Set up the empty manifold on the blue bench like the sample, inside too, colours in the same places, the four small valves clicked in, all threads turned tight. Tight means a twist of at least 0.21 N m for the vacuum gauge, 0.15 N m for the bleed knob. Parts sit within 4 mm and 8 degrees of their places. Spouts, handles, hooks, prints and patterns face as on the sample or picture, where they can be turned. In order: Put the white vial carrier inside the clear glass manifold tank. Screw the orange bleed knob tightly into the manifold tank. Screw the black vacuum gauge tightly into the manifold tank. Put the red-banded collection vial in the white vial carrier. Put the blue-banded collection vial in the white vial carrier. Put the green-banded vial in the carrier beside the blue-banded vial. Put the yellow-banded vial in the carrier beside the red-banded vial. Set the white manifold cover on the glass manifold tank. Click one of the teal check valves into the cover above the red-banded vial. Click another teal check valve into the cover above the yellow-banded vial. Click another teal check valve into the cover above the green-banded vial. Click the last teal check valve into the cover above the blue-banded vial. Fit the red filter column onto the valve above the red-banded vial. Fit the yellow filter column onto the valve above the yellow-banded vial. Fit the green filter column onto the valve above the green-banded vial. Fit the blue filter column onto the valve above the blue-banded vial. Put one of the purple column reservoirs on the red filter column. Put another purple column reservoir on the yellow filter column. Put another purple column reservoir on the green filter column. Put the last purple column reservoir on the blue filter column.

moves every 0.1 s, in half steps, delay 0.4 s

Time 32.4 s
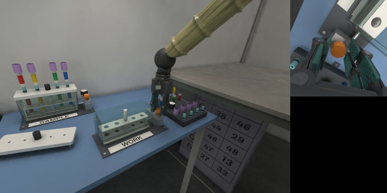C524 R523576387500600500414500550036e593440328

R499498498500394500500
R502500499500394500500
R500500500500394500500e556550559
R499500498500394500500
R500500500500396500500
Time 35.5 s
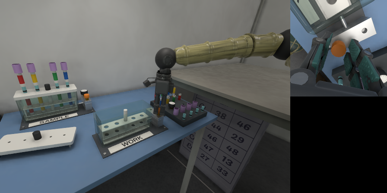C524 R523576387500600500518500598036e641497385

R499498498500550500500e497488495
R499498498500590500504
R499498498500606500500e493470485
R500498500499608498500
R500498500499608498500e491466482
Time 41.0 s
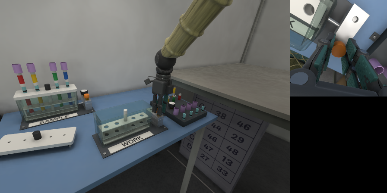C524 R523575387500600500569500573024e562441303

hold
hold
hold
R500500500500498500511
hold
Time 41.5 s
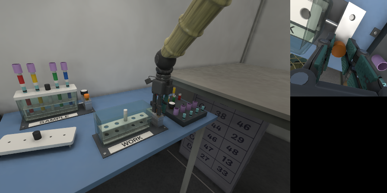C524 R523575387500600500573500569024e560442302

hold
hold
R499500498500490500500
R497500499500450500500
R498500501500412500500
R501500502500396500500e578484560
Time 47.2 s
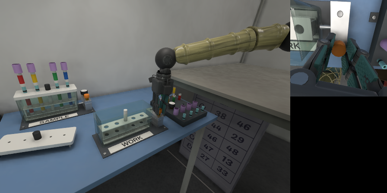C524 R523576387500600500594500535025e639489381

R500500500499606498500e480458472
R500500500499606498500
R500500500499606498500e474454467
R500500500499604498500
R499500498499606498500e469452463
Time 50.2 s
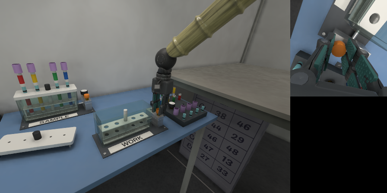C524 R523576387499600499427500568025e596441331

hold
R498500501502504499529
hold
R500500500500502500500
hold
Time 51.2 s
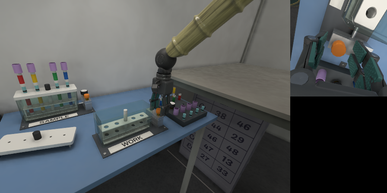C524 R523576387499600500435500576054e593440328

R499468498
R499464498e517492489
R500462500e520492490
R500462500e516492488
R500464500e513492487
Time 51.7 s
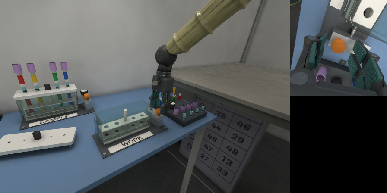C524 R523572387499600500435500576054e594439327

R500466500e514492489
R502470503
R507478507500476500500
R509486514500436500500
R512492519500408500500e572526568
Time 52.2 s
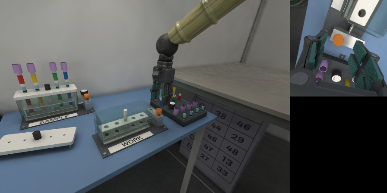C524 R523562387500600500435500576054e598436323

R516498521500398500500e577536577
R517500523500398500500e574542576
R517502523502398499500e570546574
R516506525502398499500e567550571
R520508528500398500500e562554567
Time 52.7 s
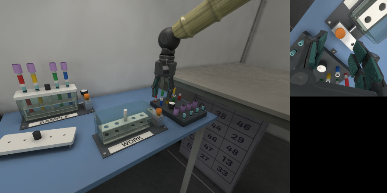C524 R525557391500600499406500535054e609438330

R520508528500398500500e560556564
R520510528500400500500e555558560
R518512529500398500500e550560556
R518512529500398500500e547560551
R520512528500398500500e544558548
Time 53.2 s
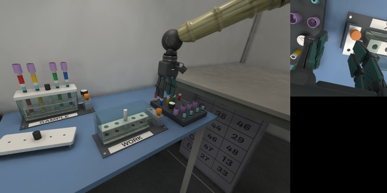C524 R530559398501600500418500443054e628451350

R520512528500398500500e541558543
R520514528501398502500e538556538
R520514528501398502500e536556534
R520514528502398499500e532554532
R517514527502398499500e527552528
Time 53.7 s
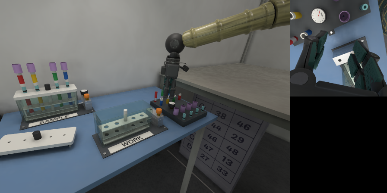C524 R536562406501600500500500400054e642467365

R516516525500400500500e525548524
R517516523500398500500e524546523
R516516521500398500500e523546521
R513518520501398502500e519544519
R512520519501398502500e518542517
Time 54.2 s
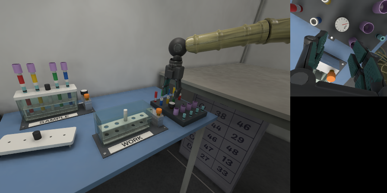C524 R540565413501600500576500435054e651482374

R511520514500398500500e514538515
R506522510500420500500e509532514
R503526505500460500500
R501528502
R500528500
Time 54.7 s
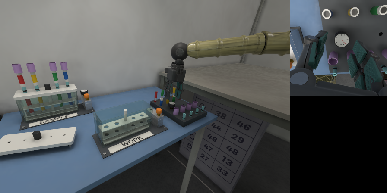C524 R545571419500600500594500534054e657494380

R499526498
R499526498
R499524498
R499520498
R500512500
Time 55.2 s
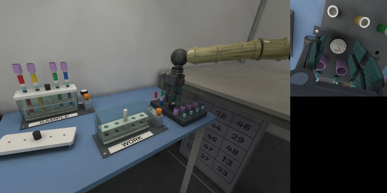C524 R546578420500600500581500558054e658500382

R500504500
hold
hold
hold
hold
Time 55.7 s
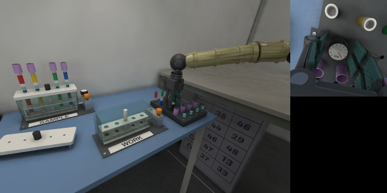C524 R546583420500600500581500558054e657501383

R499498498
hold
hold
hold
R501498497
R502498496
R502500496
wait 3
R499498498500500500476
hold
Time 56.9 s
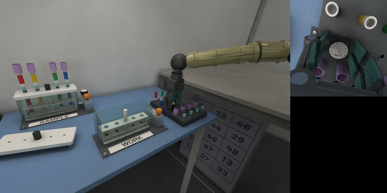C524 R546583420500600500581500558054e658501383

hold
hold
hold
R500500500502500499492
R500492500
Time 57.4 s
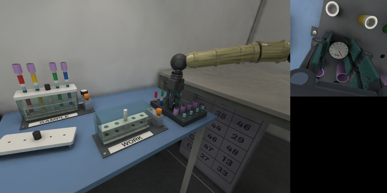C524 R546583419500600500581500558037e658501383

R499482498
R496468498e503498498
R494456494e501490494
R479450485500502500500e487478494
R455446470500504500500
R433446457500504500500
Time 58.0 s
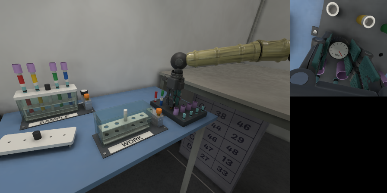C524 R546581419500600500581500558037e658500382

R420448449500504500500
R415452445500506500500e431462496
R418460445500506500500e431468496
R428472453498506501500e437472495
R440484462498506501500e449478494
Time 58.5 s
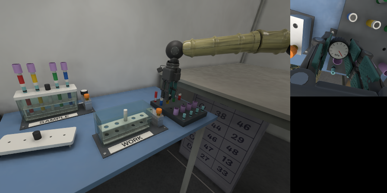C524 R535567413500600500583500556037e651494381

R461498475e467492500
R483516487
R496536498
R501550502
R500550500
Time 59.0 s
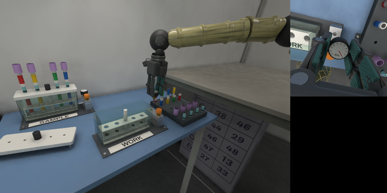C524 R516559400500600500586500551037e634485380

R499534498
R502516499
hold
R500500500
hold
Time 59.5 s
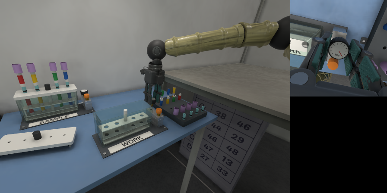C524 R515570400500600500586500551037e631487381

hold
R498500497
R495504496
R495506496
R497508499
R500508500e500508504
R500508500e500508504
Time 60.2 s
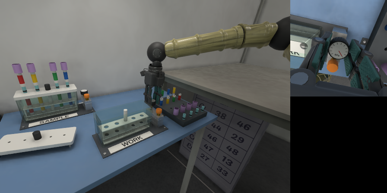C524 R515571399500600500586500551037e631488382

R499508498e499506503
R499506498
R499504498
R499502498
hold
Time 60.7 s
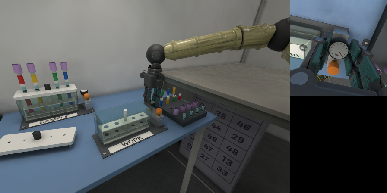C524 R514573399500600500586500551037e630489383

hold
hold
R499500498
R499502498
hold
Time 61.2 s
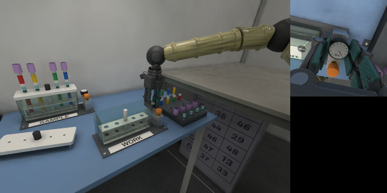C524 R515575399500600500586500551037e630490383

hold
R496502498500546500500
R496502498500592500500e488470484
R496502498500610500500
R496502498500610500500e483462477
R496502498500610500500
R494502499498612501500
R494504499500612500500e474456469
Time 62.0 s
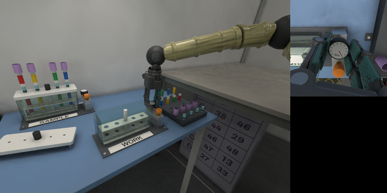C524 R515575399500600500598500520037e629486381

R494504499500610500500
R496504500498612501500
R496504500500612500500e466454462
R496504500500610500500
R496504500500610500500
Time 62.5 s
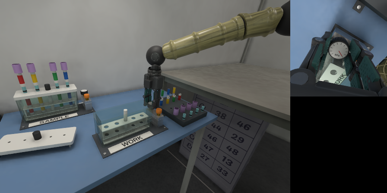C524 R514575399500600500568500427037e623475374

R496504500500610500500e454454453
R496504500498612501500
R496504500498612501500
R496504500500612500500e441462445
R496504500500612500500
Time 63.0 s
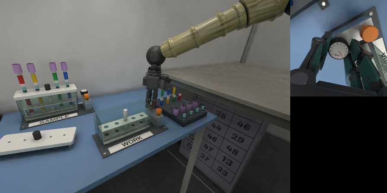C524 R514575400500600501473501404037e614462363

R496504500498612501500
R496504500500610500500
R497504499500610500500e430476438
R497504499501610502500
R497504499500612500500e425486438
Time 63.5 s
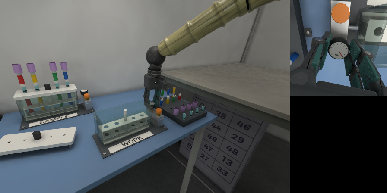C524 R515575400500600500403500475037e600451348

R497504499502612499500
R497504499502610499500e419496435
R496506498502610499500
R496506498500612500500
R496506498500612500500e419516440
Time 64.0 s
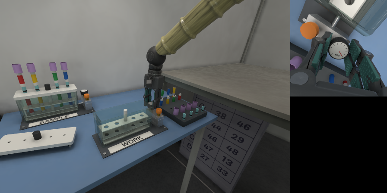C524 R515575400500600499428500570037e582445332

R496506498499610498500e427518449
R494506499499602498500e452514469
R494506499500594500500e483506492
R496506500500570500500e502502503
R497506499500534500500
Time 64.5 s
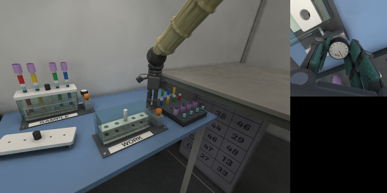C524 R515574399499600500523500597037e562445315

hold
hold
R500500500
hold
hold
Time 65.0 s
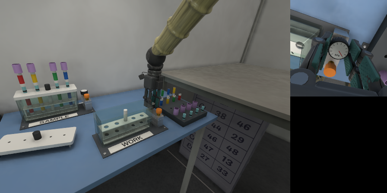C524 R515574399500600500580500560037e557447311

hold
R498500501500500500510
R498500501500500500508
hold
hold
R501500497500494500500
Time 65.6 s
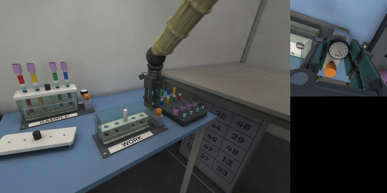C524 R515574399500600500581500559037e557447311

R499502498500458500500
R500504500500418500500
R501502502500398500500e575488559
R501500502500392500500
R500498500500392500500
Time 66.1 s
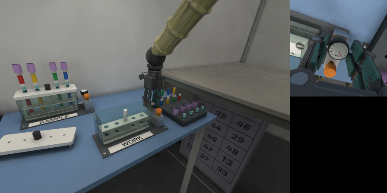C524 R515575399500600500579500561045e557447311

R499500498500392500500e576500563
R499500498500394500500
R501500502500394500500
R500498500500392500500e574520564
R499498498500392500500
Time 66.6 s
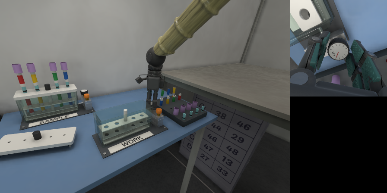C524 R515575400500600500501500600045e575445325

R500500500500392500500e571530564
R500500500500392500500
R500500500500392500500
R499500498500392500500e559540560
R499500498500392500500
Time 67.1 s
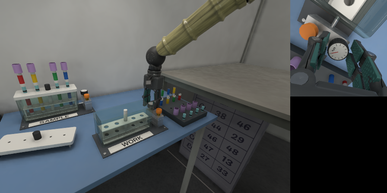C524 R515575399500600501416500554045e594448342

R502500499500392500500e551546555
R500500500500392500500
R499500498500392500500e543550549
R499500498500394500500
R500500500500392500500e534548542
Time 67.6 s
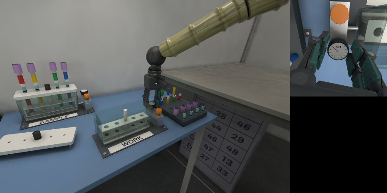C524 R515575399500600501410500456045e610458358

R500500500500392500500
R500500500500392500500e527548535
R499500498500392500500
R499500498502392499500e522546531
R500500500503392501500
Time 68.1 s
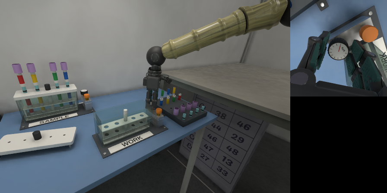C524 R515575400500600500490500400045e621471371

R500500500500392500500
R502500499500392500500e515542524
R499500498500392500500
R500500500500392500500
R499500498500392500500e512536519
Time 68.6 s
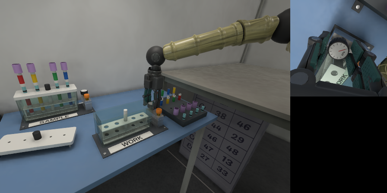C524 R515575400500600501579500439045e628483379

R499500498500394500500
R500500500500398500500e510532515
R500500500500430500500
R499500498500472500500
hold
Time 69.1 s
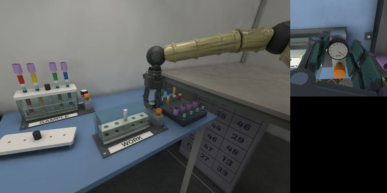C524 R515575399500600500593500536045e631493385

hold
R500500500500500500487
hold
hold
hold
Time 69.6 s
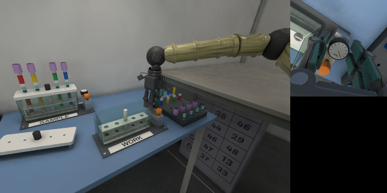C524 R515575399500600500564500577045e632498387

R500500500500504500500
R500500500500536500500
R500500500500578500500e498478489
R500500500500602500500
R500500500500606500500e492468484
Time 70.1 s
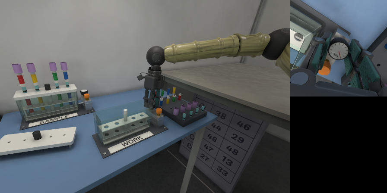C524 R515575399500600500564500577037e632498387

R500500500500606500500
R500500500500606500500e491466482
R500500500500608500500
R500500500500606500500e486464478
R502498499500606500500
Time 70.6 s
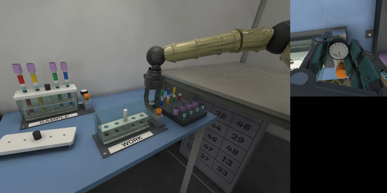C524 R514575399500600500600500510037e631492384

R502500499500606500500e484460475
R502500499499606498500
R502500499499606498500e476456470
R502500499499606498500
R502500499499606498500e470454464
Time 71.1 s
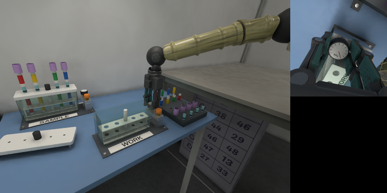C524 R514575399500600500569501428037e627482378

R502500499499606498500
R501500497497606499500e464454459
R501500497497606499500e462456458
R501500497499606498500
R499500498500606500500e455456451
